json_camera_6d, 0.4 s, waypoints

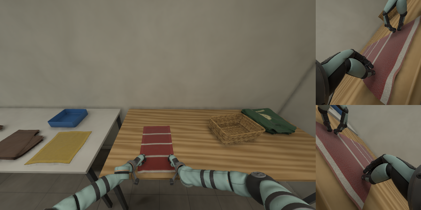R 83 388 726, -14 57 81, -31 -80 51, 4, tips 13 31 104, 18 48 105, 3 47 105. L -96 387 726, 21 59 78, -45 77 -46, 4, tips 12 -31 105, 18 -48 106, 3 -48 105. Base. Head 0 30. Camera 732, 0 -86 -52
{"right": {"position": [0.083, 0.388, 0.726], "rotation": [-0.939, 0.178, -0.293, -0.311, -0.802, 0.510], "gripper": 0.004, "thumb": [0.013, 0.031, 0.104], "index": [0.018, 0.048, 0.105], "middle": [0.003, 0.047, 0.105]}, "left": {"position": [-0.096, 0.387, 0.726], "rotation": [0.867, 0.259, -0.425, -0.453, 0.765, -0.458], "gripper": 0.004, "thumb": [0.012, -0.031, 0.105], "index": [0.018, -0.048, 0.106], "middle": [0.003, -0.048, 0.105]}, "base": [0.000, 0.000, 0.000], "head": [-0.001, 0.523]}

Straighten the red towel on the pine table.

{"right": {"position": [0.082, 0.397, 0.731], "rotation": [-0.940, 0.178, -0.293, -0.311, -0.801, 0.511], "gripper": 0.004, "thumb": [0.012, 0.031, 0.105], "index": [0.018, 0.048, 0.105], "middle": [0.003, 0.048, 0.105]}, "left": {"position": [-0.096, 0.396, 0.732], "rotation": [0.867, 0.259, -0.425, -0.453, 0.765, -0.458], "gripper": 0.004, "thumb": [0.012, -0.031, 0.105], "index": [0.018, -0.048, 0.106], "middle": [0.003, -0.047, 0.106]}, "base": [0.000, 0.000, 0.000], "head": [-0.001, 0.525]}
